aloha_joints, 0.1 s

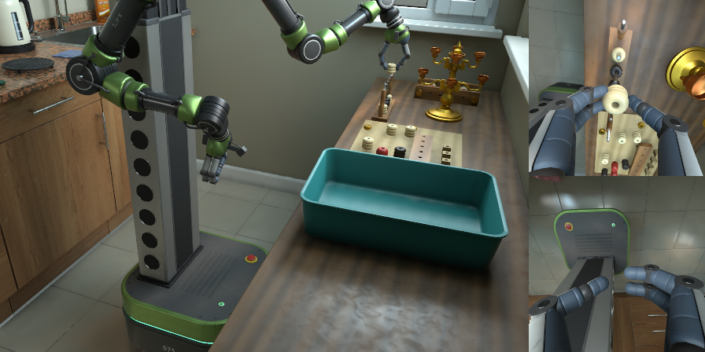R joints -4 -46 130 40 -91 91, 141 -145 743, -13 -1 -99, 6 -100 1, 19, tips 0 -19 130, 12 18 131, -12 17 130. L joints 47 32 89 27 -90 143, 521 622 941, -1 -1 -100, 100 4 -1, 26, tips 0 22 145, 12 -21 147, -12 -22 147. Torso joints 583. Base. Camera 680 -1215 1376, -30 83 -46, 94 35 3
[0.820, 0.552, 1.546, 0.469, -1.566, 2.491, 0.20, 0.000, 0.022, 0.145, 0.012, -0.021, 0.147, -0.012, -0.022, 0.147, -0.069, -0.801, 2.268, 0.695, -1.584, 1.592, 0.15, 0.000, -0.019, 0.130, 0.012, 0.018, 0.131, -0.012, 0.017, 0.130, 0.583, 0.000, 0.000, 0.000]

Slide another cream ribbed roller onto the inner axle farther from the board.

[0.826, 0.543, 1.520, 0.442, -1.512, 2.507, 0.09, 0.000, 0.009, 0.141, 0.012, -0.011, 0.144, -0.012, -0.011, 0.144, -0.067, -0.801, 2.268, 0.694, -1.585, 1.591, 0.15, 0.000, -0.019, 0.130, 0.012, 0.018, 0.130, -0.012, 0.018, 0.130, 0.583, 0.000, 0.000, 0.000]
